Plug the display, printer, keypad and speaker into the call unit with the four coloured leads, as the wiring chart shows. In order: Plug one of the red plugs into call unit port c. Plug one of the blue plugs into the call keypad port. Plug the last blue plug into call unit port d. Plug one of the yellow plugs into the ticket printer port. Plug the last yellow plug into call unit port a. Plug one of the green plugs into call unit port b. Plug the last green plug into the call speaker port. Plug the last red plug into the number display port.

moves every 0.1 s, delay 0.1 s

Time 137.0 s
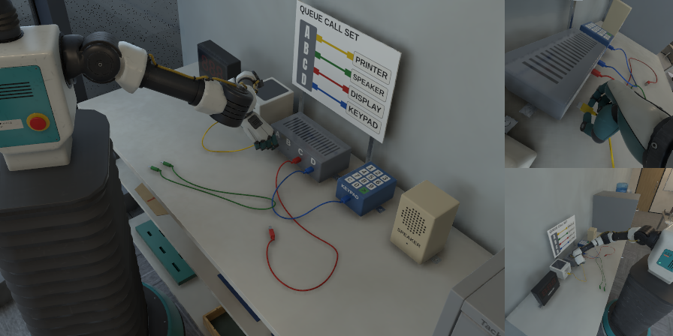C541 R513776588518597516567500426004t518533606i518559608m506545563r490543556l478542551e485694529

Rt500503498
R501498503t500504498
R503498505
R502499504
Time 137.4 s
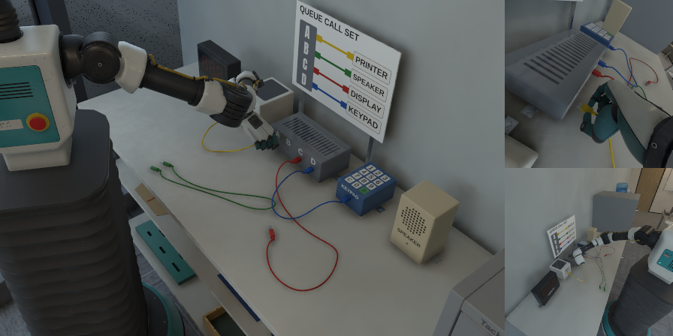C541 R514776589519597517567500425004t518533606i518559608m506545563r490543556l478542551e485695530

hold
R499498500
hold
R499498500
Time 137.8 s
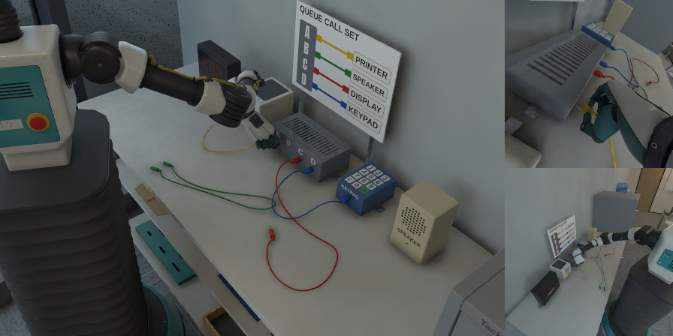C541 R514776590519597517567500425004t518533606i518559608m506545563r490543556l478542551e485695530

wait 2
R500498501
R502498501
R502499502
R502498502
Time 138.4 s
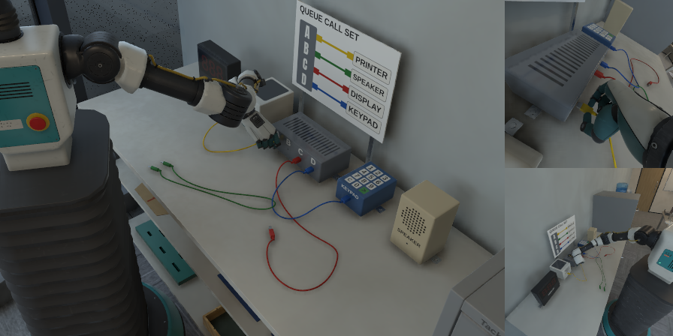C541 R515776590519597516567500426004t518533606i518559608m506545563r490543556l478542551e485695530

R502498502
R502498502
R502499502
R501498502t500505497i501492495
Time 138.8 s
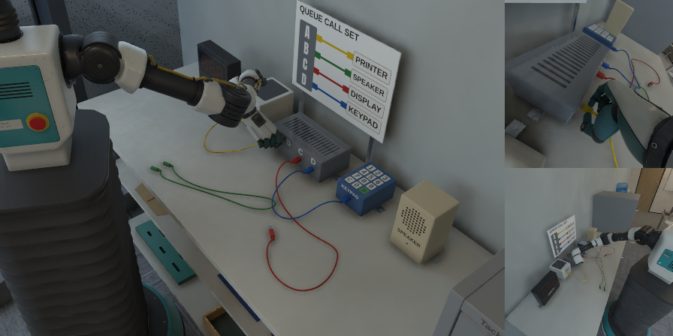C541 R516776591519597516567500425004t518533606i518559608m506545563r490543556l478542551e484696531

R501498502t501507497i502491495
Rt501508496i502490494
Rt501509496i502489494
Rt501511495i502488493
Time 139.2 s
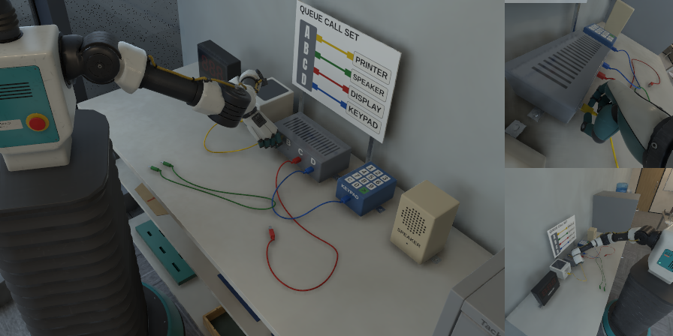C541 R516777591519597516567500425004t517533606i518559608m506545563r490543556l478542551e484696531

R501498502500501500500t502515492i503484490
R502498503500502500500t503516491i504483489
R503497504501503500500t503517490i504482488
R504496506501504500500t503517491
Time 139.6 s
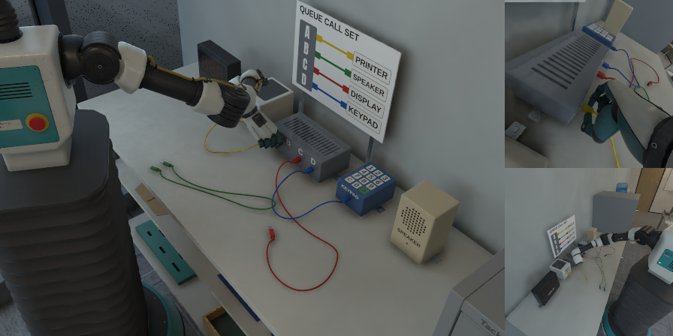C541 R517777591518597516565500424004t517533606i518559608m506545563r490543556l478542551e484696531

R505497506500504500500
R506497506500503499500
R506497506500502499500
hold
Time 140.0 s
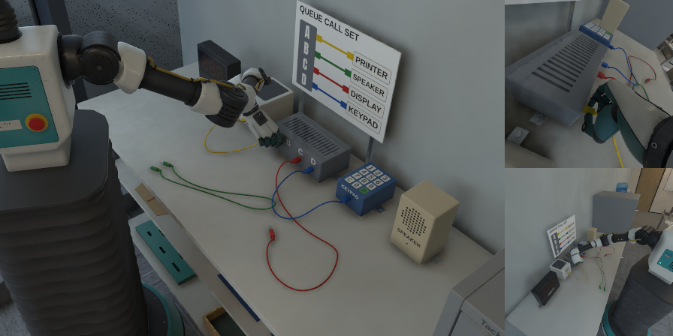C541 R518776592519597515561500421004t515533606i518560608m506545563r490543556l478542551e483697533

hold
hold
hold
hold
R503498504500501500500
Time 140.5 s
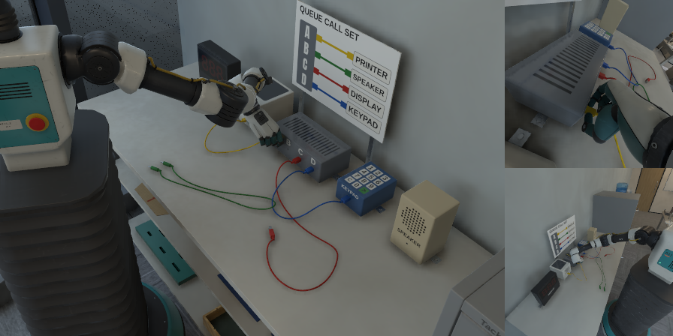C541 R518776593519597515560500420004t515533606i518560608m506545563r490543556l478542551e482698534

R504498505500502500500
R505499506501502499500
R505499507501502499500
Rt506517490
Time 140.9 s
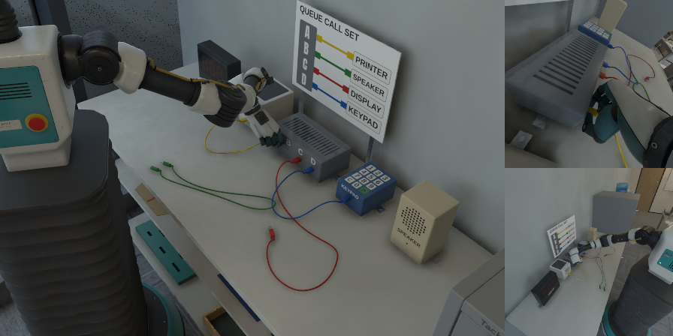C541 R519777593520597515558501419004t515533606i518560608m506545563r490543556l478542551e481698535

hold
hold
hold
hold
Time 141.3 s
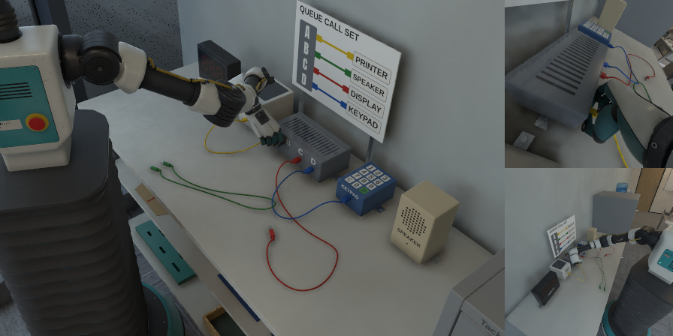C541 R519777594520597515557501418004t516533606i518560608m506545563r490543556l478542551e481699536

R500498501t504514493i503486492
R498498500t502505498i501495498
R497498499t500499500i500501500
R496498498t500496500i500503500
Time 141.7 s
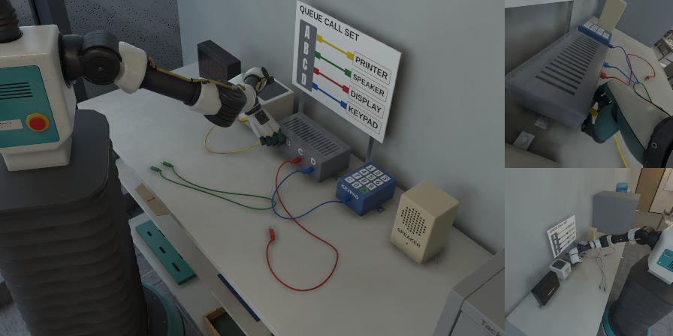C541 R519777594520597515558501418004t517533607i518560608m506545563r490543556l478542551e481699536

Rt499494501i499505500
Rt500493501i499507499m500499505r500500503l500498504
Rt500497500m500498507r500499504l500499503
Rt501500499i500502499m500498508r500498507l501498506
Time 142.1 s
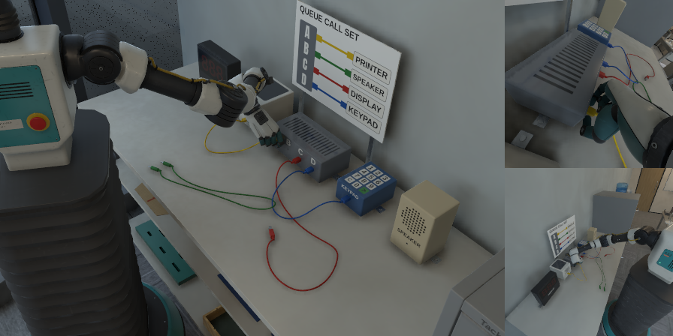C541 R518777593520597515558501418013t516526607i517566608m506544565r490543557l478541552e482698535

Rm500500506r500499504l501499503
Ri500499500m500501505r500501504
Rr500500502l500500502
Rr500500502
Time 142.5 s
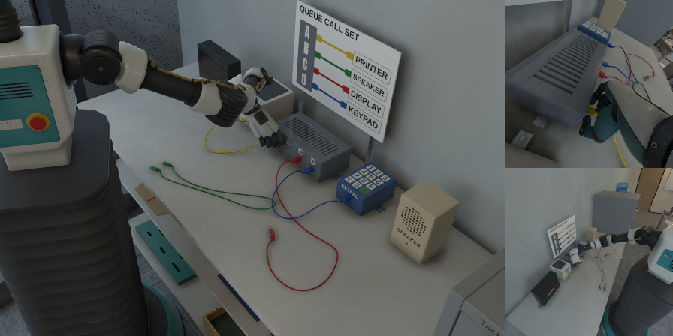C541 R518777593520597515558501418013t517527606i517567607m506543573r490542563l478539556e482698535

hold
R500498499r500499501l501500502
Rr500499501
hold
R497495499r500500501
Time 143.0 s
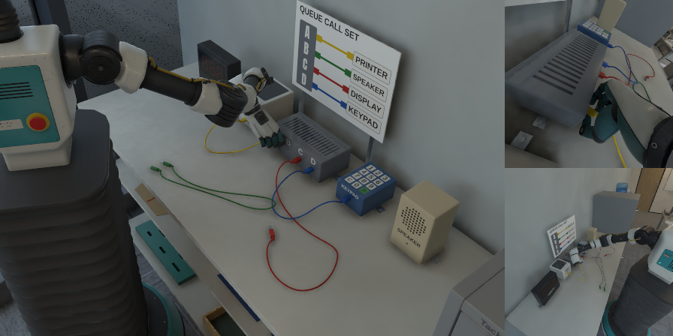C541 R519777593520597515558501418013t517527606i517567607m506544574r490540565l479539559e482698535

R494490497
R492483495
R490476493
R487475499502497501500
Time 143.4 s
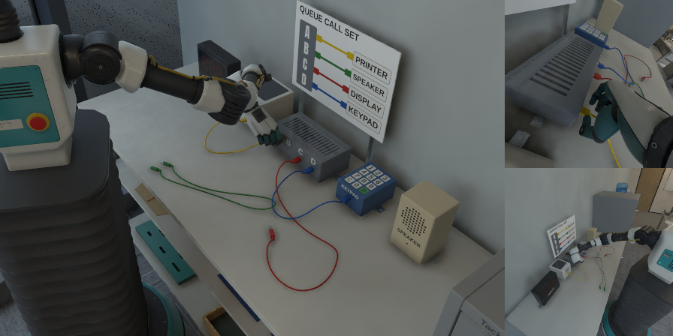C541 R517772592520597515558501418013t517527606i517567607m506544574r490541566l479539559e484695533

R483481512506493503500
R474487523511489507500
R462488530515487511500
R452490529517489515500
